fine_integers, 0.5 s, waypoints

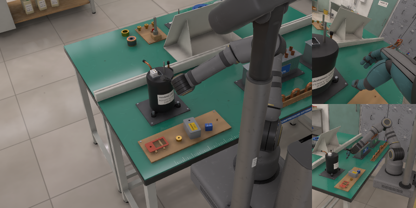R 491 19 180, 46 2 -89, 38 -91 17, 41, tips 12 12 104, 20 66 105, 5 66 105. Base. Camera -506 585 1099, 69 -30 -66, -45 -89 -7
49076,1933,18023,29111,6388,7082,4124,1211,1244,10449,1986,6626,10517,519,6631,10504,0,0,0

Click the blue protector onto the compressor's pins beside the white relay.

42815,-1360,11606,31254,-3319,1919,4084,1225,1248,10448,2012,6631,10519,516,6618,10500,-1,-7,-4
